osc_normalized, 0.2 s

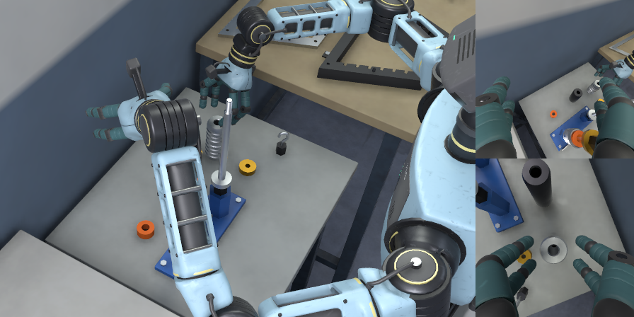R 538 -221 843, 19 32 -93, 86 -51 0, 53, tips 19 -35 131, 19 35 131, -19 34 131, -19 -35 131. L 585 104 1115, 55 -58 -61, -68 -73 8, 112, tips 19 66 131, 19 -66 131, -19 -66 131, -19 66 131. Base. Camera 212 811 1897, 17 -65 -74, -94 -34 8

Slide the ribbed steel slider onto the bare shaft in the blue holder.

[-0.001, 0.000, -0.002, 0.000, 0.000, 0.000, 0.03, 0.000, -0.007, 0.000, 0.000, 0.000, 0.000, 0.000, 0.008, 0.000, 0.000, -0.010, 0.000, 0.000, 0.000, 0.000, 0.000, 0.000, 0.000, -1.00, 0.000, 0.000, 0.000, 0.000, 0.000, 0.000, 0.000, 0.000, 0.000, 0.000, 0.000, 0.000, 0.000, 0.000, 0.000]
